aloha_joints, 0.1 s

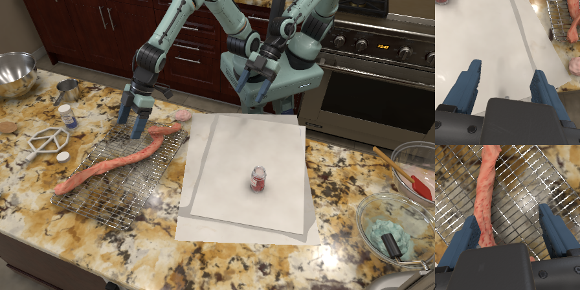R joints 63 9 7 89 -27 34 32, 229 -692 106, 15 -50 -86, -96 -26 -1, 77. L joints -54 34 8 103 -46 17 37, 277 -309 146, 32 -64 -70, -86 -50 7, 65. Torso joints 333. Camera 972 -718 776, -62 27 -74, 40 92 -1
[-0.947, 0.599, 0.138, 1.795, -0.810, 0.295, 0.648, 0.69, 1.097, 0.158, 0.116, 1.560, -0.464, 0.593, 0.567, 0.82, 0.333]

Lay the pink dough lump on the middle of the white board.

[-0.834, 0.457, 0.197, 1.899, -0.724, 0.391, 0.566, 0.69, 1.104, 0.058, 0.123, 1.695, -0.397, 0.633, 0.530, 0.84, 0.333]
